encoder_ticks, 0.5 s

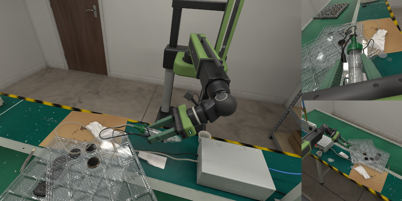R joints -8 131 -59 -84 -94, 753 -118 916, 23 -82 -52, -96 -27 0, 44. Torso joints 549. Camera 1139 -44 1346, -79 -18 -59, -25 97 4
1955,131,1382,1096,983,44,549

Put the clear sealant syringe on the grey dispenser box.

1825,112,1413,1028,1021,33,549
